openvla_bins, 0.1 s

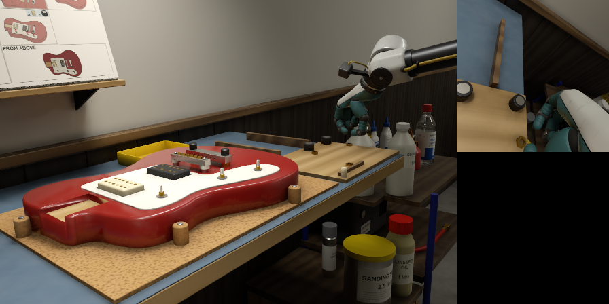R 301 -38 1065, 4 97 23, -39 -20 90, 10, tips 18 29 106, 18 65 108, 6 43 74, -10 40 66, -21 39 59. Base. Camera 258, -4 -97 -24

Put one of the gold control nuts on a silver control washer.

128 128 128 128 128 128 27 128 128 128 128 128 128 128 128 128 128 128 128 128 128 128 128 128 128
